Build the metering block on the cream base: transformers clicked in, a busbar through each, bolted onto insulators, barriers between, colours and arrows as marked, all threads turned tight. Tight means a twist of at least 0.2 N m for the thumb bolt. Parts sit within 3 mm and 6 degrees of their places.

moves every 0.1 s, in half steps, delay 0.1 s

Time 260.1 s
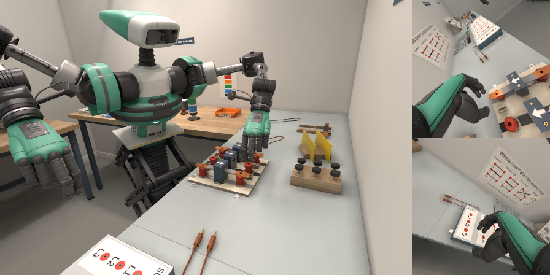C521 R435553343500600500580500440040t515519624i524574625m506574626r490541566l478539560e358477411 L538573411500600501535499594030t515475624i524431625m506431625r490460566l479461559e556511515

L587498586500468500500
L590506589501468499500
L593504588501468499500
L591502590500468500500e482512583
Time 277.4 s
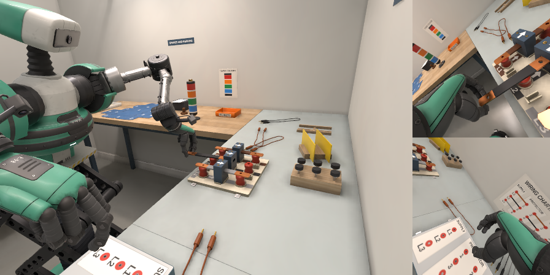C521 R459553310500600500600500503040t515519624i524574625m506574626r490541566l478539560e356477315 L481589455499600500455500411020t515471624i524435625m506436625r490460566l479461560e451508507

Lt500499500i500499500m500501500
Lt500495498i500500499m500502498r500500499l500500499
Lt501491497i499502499m500504498r500500497l501500497
Lt501489497i499504499m499505498
Lt501491497r500500497
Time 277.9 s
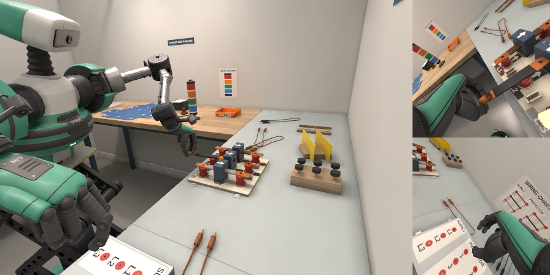C521 R459553310500600500600500503040t515519624i524574625m506574626r490541566l478539560e356477315 L481589455499600500455500411017t515468624i523437625m507437625r490460564l479461558e451508507

L508498497t501490497i500504499m499506498r500500497l501500497
L521498489
L532498483500502500500i500505499r500500497
L536500481r500500497l500500498
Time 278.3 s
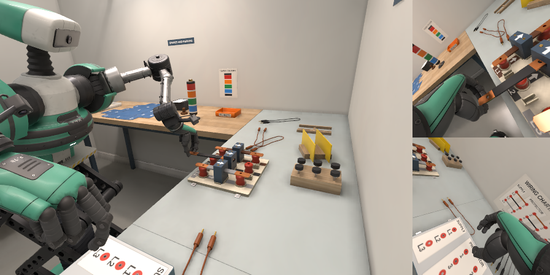C521 R459552310500600500600500503040t515519624i524574625m506574626r490541566l478539560e356477315 L483589453499600500454500411016t515468624i524437625m506437625r490460561l480461555e452509506

L536500481
L536500481r500499497l500499498e508498473
L536498481
L537498480
